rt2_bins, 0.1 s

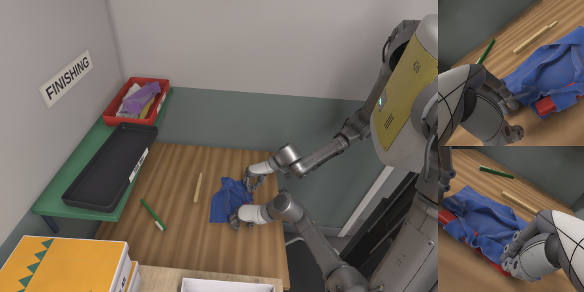R 426 -69 19, 7 16 -98, 96 24 11, 0, tips 18 49 133, 25 57 136, 6 52 134, -11 51 131. L 412 112 31, 8 -6 -100, -99 -12 -7, 25, tips 15 -30 134, 25 -71 135, 6 -71 135, -11 -71 131. Base. Camera 363 647 885, 22 -71 -66, -94 -33 4

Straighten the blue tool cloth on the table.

0 128 128 128 128 128 128 255 128 128 128 128 128 128 128 128 128 128 128 128 128 126 125 128 128 128 195 128 128 128 128 128 128 128 128 128 128 128 128 128 128 128
